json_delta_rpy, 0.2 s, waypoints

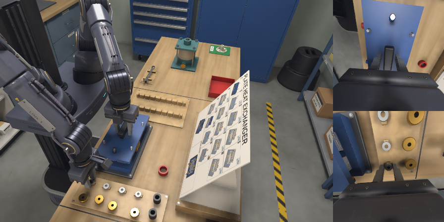R 336 -394 27, 0 0 -100, 0 -100 0, 26. L 392 -203 102, 0 0 -100, 100 0 0, 39. Base. Camera 668 -753 756, -15 72 -67, 97 24 4

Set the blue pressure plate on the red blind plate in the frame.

{"right": {"position": {"x": 0.2, "y": 0.0, "z": 0.1}, "grip": 0.00}, "left": {"position": {"x": -0.4, "y": 0.5, "z": -0.8}, "rotation": {"roll": 0.1, "pitch": 0.1, "yaw": 0.0}, "grip": 0.45}, "base": {"forward": 0.1, "left": 0.0, "turn_left": 0.0}}
